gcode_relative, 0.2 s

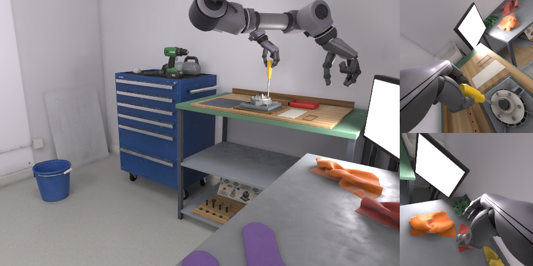R 381 -399 1119, 0 0 -100, 98 -18 0, 41, tips 15 19 124, 23 75 126, 5 75 125, -11 40 66, -27 38 59. L 467 429 1105, 4 6 -100, -70 71 1, 20, tips 15 -28 124, 22 -64 125, 5 -62 125, -12 -43 56, -28 -40 50. Base. Camera -206 -1330 1243, 15 95 -29, 99 -15 1

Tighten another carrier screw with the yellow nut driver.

T1 G91 G1 X0.0 Y0.0 Z0.0 A0.0 B0.0 C0.0 S41.7
T2 G91 G1 X-0.8 Y0.6 Z-0.3 A0.2 B0.0 C-25.2 S4.9
